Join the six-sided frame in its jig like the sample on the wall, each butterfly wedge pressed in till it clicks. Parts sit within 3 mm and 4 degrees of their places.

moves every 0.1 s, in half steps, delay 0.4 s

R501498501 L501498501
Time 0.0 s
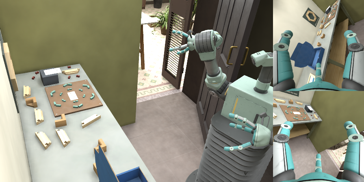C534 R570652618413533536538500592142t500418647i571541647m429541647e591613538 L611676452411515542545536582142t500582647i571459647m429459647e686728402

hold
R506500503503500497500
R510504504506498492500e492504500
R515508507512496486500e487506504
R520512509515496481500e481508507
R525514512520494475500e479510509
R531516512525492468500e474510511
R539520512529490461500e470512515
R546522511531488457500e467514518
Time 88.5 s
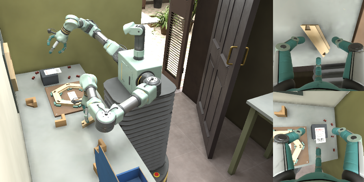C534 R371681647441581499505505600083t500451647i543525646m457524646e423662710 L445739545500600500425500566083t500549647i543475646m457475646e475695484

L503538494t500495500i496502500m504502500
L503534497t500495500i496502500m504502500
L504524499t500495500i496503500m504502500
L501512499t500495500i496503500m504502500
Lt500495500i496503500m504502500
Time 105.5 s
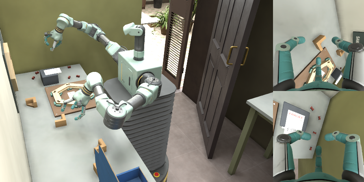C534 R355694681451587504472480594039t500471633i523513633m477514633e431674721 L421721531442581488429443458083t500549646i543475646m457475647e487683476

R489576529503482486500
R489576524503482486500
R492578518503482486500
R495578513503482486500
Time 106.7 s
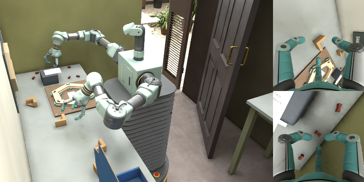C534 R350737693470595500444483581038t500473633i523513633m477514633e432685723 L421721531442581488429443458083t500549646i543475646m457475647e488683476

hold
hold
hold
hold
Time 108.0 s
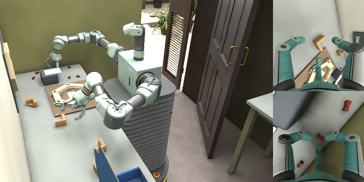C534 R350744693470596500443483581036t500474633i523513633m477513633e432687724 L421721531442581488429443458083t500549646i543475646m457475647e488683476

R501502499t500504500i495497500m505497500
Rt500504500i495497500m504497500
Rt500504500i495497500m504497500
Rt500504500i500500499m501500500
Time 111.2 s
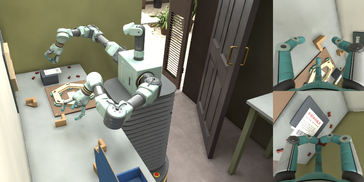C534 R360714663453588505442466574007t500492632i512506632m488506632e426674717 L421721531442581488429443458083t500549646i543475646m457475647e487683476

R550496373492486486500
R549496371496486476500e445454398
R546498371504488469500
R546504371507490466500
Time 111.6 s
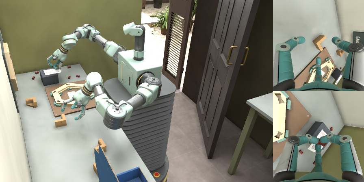C534 R368713640444583496440463571007t500492632i512506632m488506632e420670710 L421721531442581488429443458083t500549646i543475646m457475647e487683476

R544518372514490465500t500503498i493499496m508497495
R544534378516490465500
R540558388522490465500
R537576399522492468500
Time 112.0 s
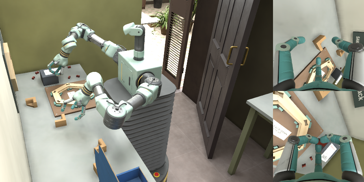C534 R378714615458590490430474566007t500492632i512506632m488506632e408661687 L421721531442581488429443458083t500549646i543475646m457475647e487683476

R530588416519494476500
R526588434512494483500
R518572458
R510552479
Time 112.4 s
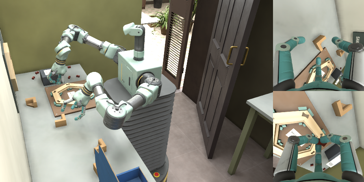C534 R385719596476597497423482561007t500492632i511507631m488506632e402659668 L421721530442581488429443458083t500549646i543475646m457475647e487683476

R504526493 L503496503
R503510500
hold
Rt500502499
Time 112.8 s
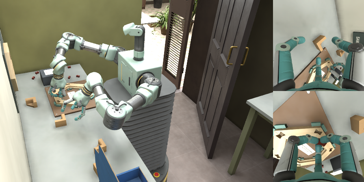C534 R390735583488599506418487556007t500492632i511507631m488506632e398666649 L421721530442581488429443458083t500549646i543475646m457475647e487682476

hold
hold
Rm509497494
hold
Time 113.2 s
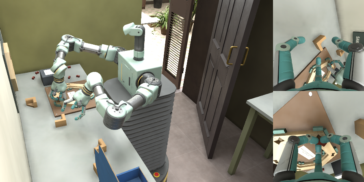C534 R390739582488599505418487556007t500492632i511507631m488506632e398669648 L422721530442581488429443458083t500549646i543475646m457475647e487682476

R501498504
hold
hold
hold
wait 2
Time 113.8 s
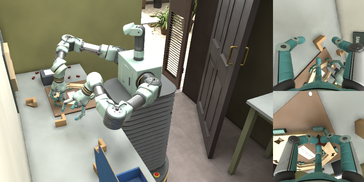C534 R390739582488599505418487556007t500492632i511507631m488506632e398669648 L422721530442581488429443458083t500549646i543475646m457475647e487682476

hold
R501502499501498499500
R502506496
R502510496
R503510497
R503510500
R504508502
R501508501
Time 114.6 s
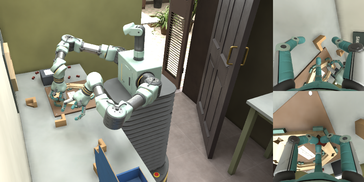C534 R390740582488599506418487555007t500492632i511507631m488506632e397670648 L422721530442581488429443458083t500549646i543475646m457475647e487682476

R501506501
hold
R501500501
hold
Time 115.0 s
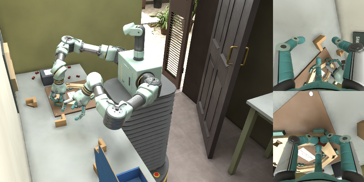C534 R390742581488599506418487556007t500492632i511507631m488506632e397671647 L422721530442581488429443458083t500549646i543475646m457475647e487682476

hold
Rt500501499i496499498m505498497
Rt500500501i499500500m501500500
Rt500498500i501501500m499501500
Rt500497500i503502500m497502500
Rt500495500i504502500m496502500
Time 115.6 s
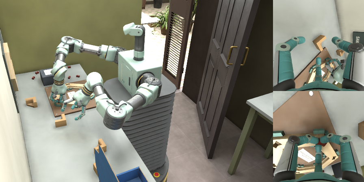C534 R390743581488599506418487555007t500492632i511507632m488506632e397671647 L422721530442581488429443458083t500549646i543475646m457475647e487682476

Rt500491501i505503500m495503500
Rt500490501i503501500m497502500
Rt500490502i501500500
Rt500492502m501500500
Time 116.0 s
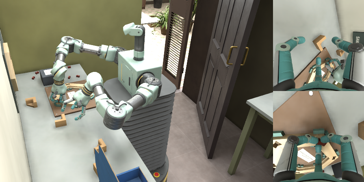C534 R390743582488599506418487556011t500490631i513508632m487508632e397671647 L422721530442581488429443458083t500549646i543475646m457475647e487682476

Rt500494503i499500501
hold
Rt500496504
Rt500497504
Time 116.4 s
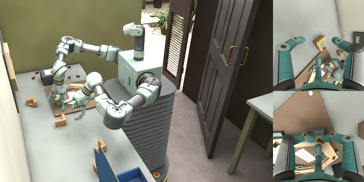C534 R390742582488599506418487556022t500482631i517509632m483510632e397671648 L422721530442581488429443458083t500549646i543475646m457475647e487682476

hold
R503498500t500488503i507504500m492504500
R503494500503500500500t500486503
R503486500t500485503
R503480500t500490502
R501468504t500495501
R497454508499500501500t500504499
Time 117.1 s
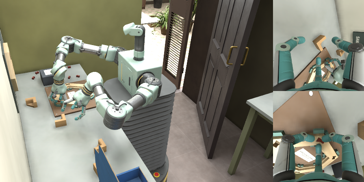C534 R390742582489599506418487556024t500479632i517510633m483510632e397671648 L422721530442581488429443458083t500549646i543475646m457475647e487682476

R490438518494502503500t500508498
R478424529490506507500
R468418544484510512500
R459418558477514519500
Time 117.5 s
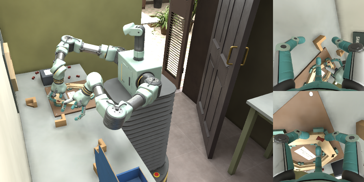C534 R390739581489599507418487555043t500465635i523513633m476513632e398669647 L422721530442581488429443458083t500549646i543475646m457475647e487682476

R450426569472516526500t500501500
R443436579471516530500
R437450585474518533500
R433466592478518535500
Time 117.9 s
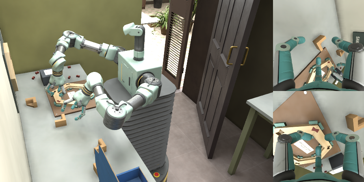C534 R387728586485599502420487558038t500472633i523513633m476513632e399663655 L422721530442581488429443458083t500549646i543475646m457475647e487682476

R430480594483520538500
R427490594488520539500
R425496596493522534500
R423498598497522525500
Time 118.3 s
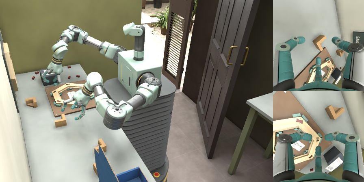C534 R376716598468594488428485568038t500473633i523513633m476513632e403661675 L422721531442581488429443458083t500549646i543475646m457475647e487682476

R418498600500522511500
R417498601500522497500
R417498601498520483500
R415500603494518473500
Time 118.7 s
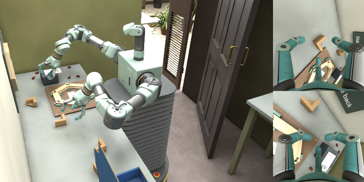C534 R361714617445582486444476579038t500473633i523513633m476513632e410668695 L422721531442581488429443458083t500549646i543475646m457475647e487683476

R417506598488516467500
R421518594484516463500
R429530584481514463500
R436544578478512463500
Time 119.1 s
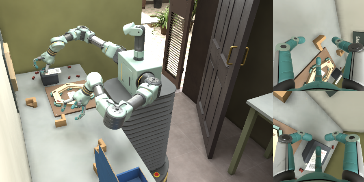C534 R347714633444583492453477585038t500473633i523513633m476513632e412671700 L421721531442581488429443458083t500549646i543475646m457475647e487683476

R446552565477510467500
R458558554478510471500
R466560543479510475500
R475572535485508484500
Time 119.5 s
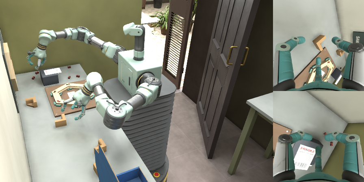C534 R332718651466593487459497591038t500473633i523513633m476513632e410673697 L421721531442581488429443458083t500549646i543475646m457475647e487683476

R482584525490506490500
R491578514
R498558507
R503530500500502503500
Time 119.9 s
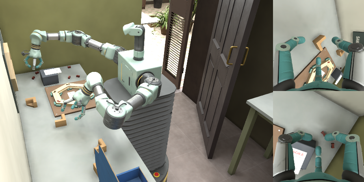C534 R325728660481595477464515592038t500473633i523513633m476513632e405677690 L421721531442581488429443458083t500549646i543475646m457475647e487682476

R506512500
hold
hold
hold
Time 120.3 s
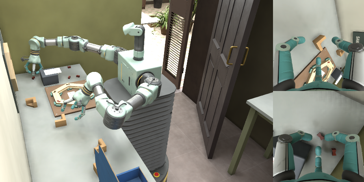C534 R322742663485595473467521592038t500473633i523513633m476513632e402685684 L421721531442581488429443458083t500549646i543475646m457475647e487682476

hold
hold
R506494497
R507494496
hold
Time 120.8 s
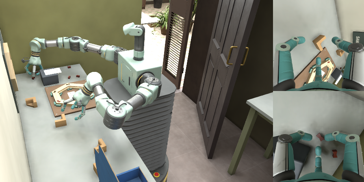C534 R322744663484595473468520592038t500473633i523513633m476513632e402686686 L421721531442581488429443458083t500549646i543475646m457475647e487682476

hold
hold
hold
hold
hold
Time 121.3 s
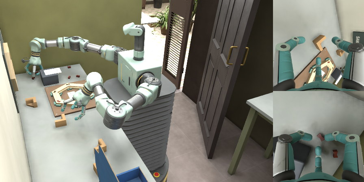C534 R322743662484595473468520592038t500473633i523513633m476513632e402686686 L421721531442581488429443458083t500549646i543475646m457475647e487682476

R500510497500506500500t500505500i496497500m504498500
R499524496500510500500
R497530494499510499500i495497500m504498500
R500526494t500503500i495498500m504498500
R500514494t500503500i495498500m504498500
R503508494t500503500i495497500m504498500
Rt500504500i495497500m504498500
Rt500504500i495497500m504498501
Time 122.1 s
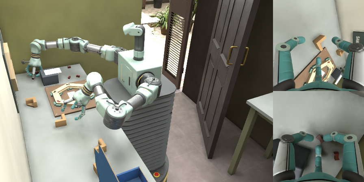C534 R321747662483595474472521594029t500478633i519511633m480512632e402688686 L421721531442581488429443458083t500549646i543475646m457475647e487682476

Rt500504500i495497500m504498501
Rt500504499i498498499m502499500
Rt500505499i500500499m499500499
R504496499t500501499i497499498m503499498
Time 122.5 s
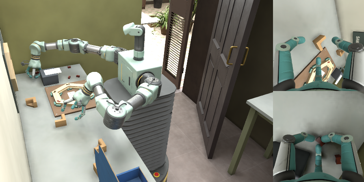C534 R321749662483595474473521594020t500481633i514508633m484509632e401689684 L422721531442581488429443458083t500549646i543475646m457475647e487682476

R504490499t500502498i494497496m506497497
R504480499t500502497i491495494m508496495
R504468499t500502498i495497497m505497497
R504462499
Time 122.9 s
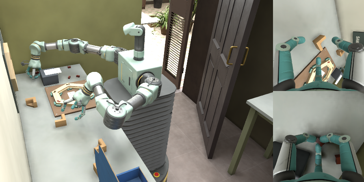C534 R321749662483595474473521594014t500485633i512506633m486508633e401689684 L422721531442581488429443458083t500549646i543475646m457475647e487683476

R506464500i495498497m504499498
R504472499
Rm505500498
R504492499i494498497
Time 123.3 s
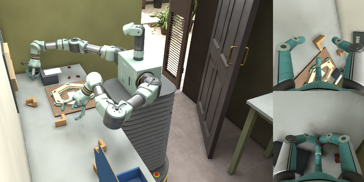C534 R321747661483595474473521594010t500487631i510505632m487506631e401688684 L421721531442581488429443458083t500549646i543475646m457475647e487683476

hold
hold
R506482500i494497496m506500497
R504466499
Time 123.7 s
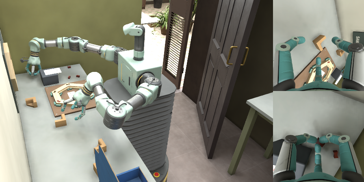C534 R321743661483595473473521594009t500487631i510505632m487505631e401686684 L422721531442581488429443458083t500549646i543475646m457475647e487682476

R507440496
R514420489501504501500i493497496
R530408477503510503500i493497495
R545408466504520507500m507499496
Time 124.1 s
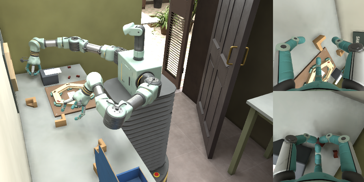C534 R321742661483595474473521594009t500487631i510505632m487506632e402685684 L421721531442581488429443458083t500549646i543475646m457475647e487682476

R559420455504526510500t500502499
R565432449505530517500
R572446442505532520500i492497495
R580456433504534521500
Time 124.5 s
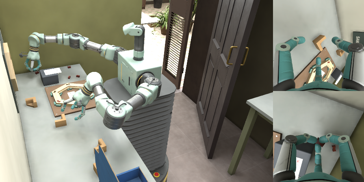C534 R322730660482595474475521595009t500487631i510505632m487506631e403679687 L421721531442581488429443458083t500549646i543475646m457475647e487682476

R590466423499536523500
R597476419495538524500m507500496
R603486416489538524500t500501500
R605494414484536521500
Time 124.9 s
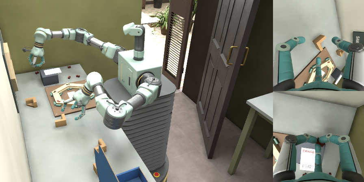C534 R332718652470593482489516598009t500487631i510505632m488506631e410674699 L422721531442581488429443458083t500549646i543475646m457475647e487682476

R605498414478534515500
R605498414474532508500e482488470
R603498413470530498500i492497494e478484463
R600498416468530489500
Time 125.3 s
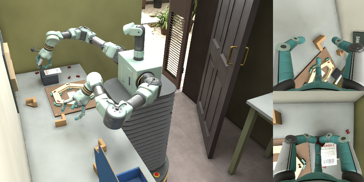C534 R348713639453587489509517598009t500487631i510505632m488506631e414673704 L421721531442581488429443458083t500549646i543475646m457475647e487683476

R595498420469528482500
R591498425472526477500
R588496427475524471500
R587496426478526468500
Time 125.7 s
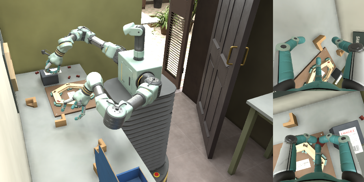C534 R365713624445582487527532591009t500487631i510505632m488506631e412671700 L421721531442581488429443458083t500549646i543475646m457475647e487682476

R587498426481528468500
R587502426487528469500m508500496
R585512427491530467500
R587526426497532467500
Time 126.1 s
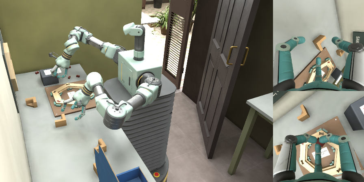C534 R384713609454587481548542577009t500487631i510505632m488506631e406669688 L421721531442581488429443458083t500549646i543475646m457475647e487682476

R584546429501534472500
R580568430503536477500
R571582438505534485500
R561586451504530490500i491497494
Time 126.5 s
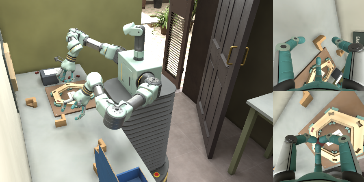C534 R397714597466592480566538565009t500487631i510505632m488506631e402668677 L422721531442581488429443458083t500549646i543475646m457475647e487682476

R546578464502520496500
R530560480500510497500
R516538490
R506518497
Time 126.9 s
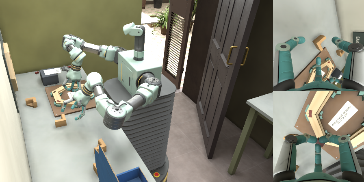C534 R413727584478597488584525548009t500487631i510505632m488506631e396675652 L422721530442581488429443458083t500549646i543475646m457475647e487682476

hold
hold
hold
hold
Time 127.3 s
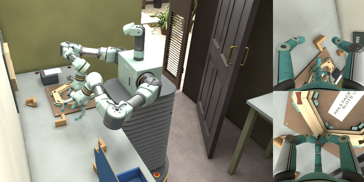C534 R418738580479597491588523542009t500487631i510505632m488506631e395681646 L422721530442581488429443458083t500549646i543475646m457475647e487682476

hold
hold
R498498504
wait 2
Rt500500501
hold
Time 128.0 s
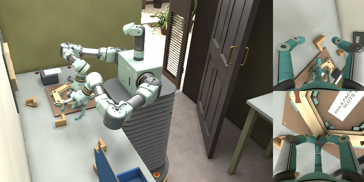C534 R418738580479597490588523542009t500487631i510505632m488506631e395682646 L422721530442581488429443458083t500549646i543475646m457475647e487682476

Ri491497493
Rt500501500
Rm508501496
hold
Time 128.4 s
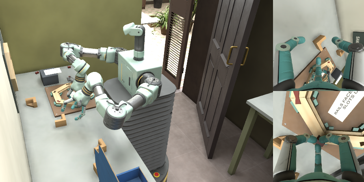C534 R417738580479597490588523542009t500486632i510505632m488506631e395682647 L422721530442581488429443458083t500549646i543475646m457475647e487682476

hold
R501504501498506504500
R500510503497508508500
R501514501497508508500
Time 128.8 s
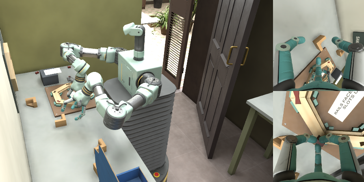C534 R417738580479597490588523542009t500487632i510505632m488506631e395682647 L422721530442581488429443458083t500549646i543475646m457475647e487682476

R501512501
R503508503
R501508501
hold
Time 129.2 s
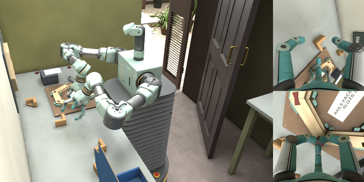C534 R417740580476596490588526539009t500487632i510505632m488506631e395682646 L422721530442581488429443458083t500549646i543475646m457475647e487682476

R501502501
hold
hold
Ri495498497m504500498
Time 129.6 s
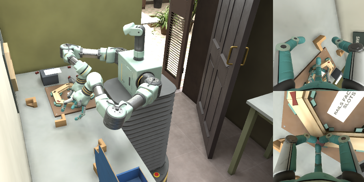C534 R417742580474596490588528538009t500487632i510505632m488506631e395683646 L422721530442581488429443458083t500549646i543475646m457475647e487682476

Ri499500500m501500500
Rt500498500i501501500m499501500
Rt500497500i503502500m497502500
Rt500495500i504502500m496502500
Rt500497500
